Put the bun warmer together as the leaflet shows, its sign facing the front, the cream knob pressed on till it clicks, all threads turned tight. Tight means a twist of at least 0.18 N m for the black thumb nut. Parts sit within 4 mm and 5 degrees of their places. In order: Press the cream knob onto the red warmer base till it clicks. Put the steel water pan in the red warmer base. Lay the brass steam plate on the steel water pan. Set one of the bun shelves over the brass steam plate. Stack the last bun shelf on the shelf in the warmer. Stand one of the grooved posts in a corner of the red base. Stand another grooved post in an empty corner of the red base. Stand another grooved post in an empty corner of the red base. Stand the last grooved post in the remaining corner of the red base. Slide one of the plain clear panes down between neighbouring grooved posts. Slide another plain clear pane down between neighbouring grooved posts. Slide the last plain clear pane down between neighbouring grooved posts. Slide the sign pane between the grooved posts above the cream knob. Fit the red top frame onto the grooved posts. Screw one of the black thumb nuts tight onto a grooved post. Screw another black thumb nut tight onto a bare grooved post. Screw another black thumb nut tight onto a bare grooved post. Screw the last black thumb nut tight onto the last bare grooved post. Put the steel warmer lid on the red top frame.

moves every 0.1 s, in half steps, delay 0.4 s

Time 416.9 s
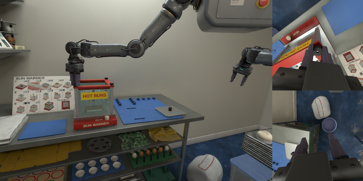C514 R678544507504594533560524424056e692502402 L408553471500600501411500545024e498495464

L499500498498616501500e478482482
L499500498498616501500
L499500498498616501500
L499500498499616503500
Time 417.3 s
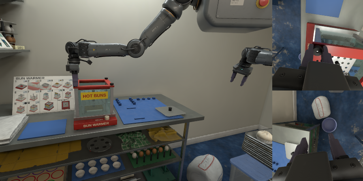C514 R678544507504594533560524424056e692502402 L408553471500600501479499598024e497494462

L499500498499618503500
L499500498498616501500
L499500498498616501500
L499500498499616503500
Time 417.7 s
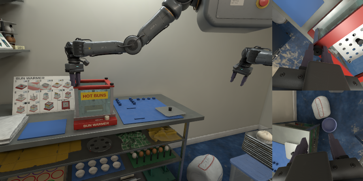C514 R678544507504594533560524424056e692502402 L408553471500600501561499579023e492490458

L499500498499616503500
L499500498499616503500
L499500498499616503500
L499500498499616503500
